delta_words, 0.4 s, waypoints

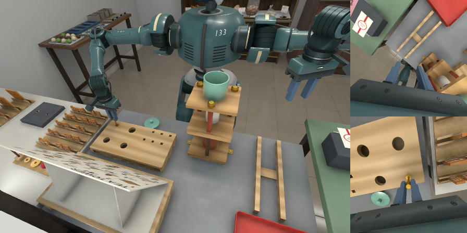R -353 600 638, 0 100 0, -94 0 34, 13. L 352 362 442, 0 100 0, -98 0 -18, 41. Base. Camera 1418, -5 69 72, 100 7 0

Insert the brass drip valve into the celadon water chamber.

R right 6 up 46 near 2 close 13 L right 0 B500500500
